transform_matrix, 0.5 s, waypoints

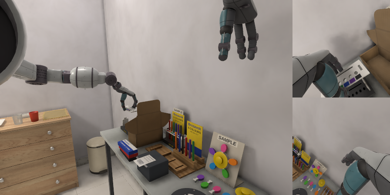R 601 -414 547, 0 0 -100, 100 0 0, 119, tips 21 -14 152, 30 130 154, 6 130 155. L 781 400 198, 0 0 -100, -98 19 0, 53, tips 22 -22 153, 30 -94 154, 6 -95 155. Base. Camera 77 -639 542, 63 75 -21, 76 -65 -4
right matrix: -0.001 1.000 0.003 0.601 1.000 0.001 -0.001 -0.414 -0.001 0.003 -1.000 0.547; gripper: 0.119; thumb: 0.021 -0.014 0.152; index: 0.030 0.130 0.154; middle: 0.006 0.130 0.155
left matrix: -0.189 -0.982 -0.001 0.781 -0.982 0.189 0.002 0.400 -0.002 0.001 -1.000 0.198; gripper: 0.053; thumb: 0.022 -0.022 0.153; index: 0.030 -0.094 0.154; middle: 0.006 -0.095 0.155
base: 0.000 0.000 0.000

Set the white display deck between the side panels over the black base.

right matrix: -0.001 1.000 0.002 0.601 1.000 0.001 -0.001 -0.415 -0.001 0.002 -1.000 0.546
left matrix: -0.188 -0.982 0.003 0.784 -0.982 0.188 0.005 0.418 -0.006 -0.002 -1.000 0.119; gripper: 0.038; thumb: 0.023 -0.039 0.150; index: 0.030 -0.083 0.152; middle: 0.006 -0.087 0.153
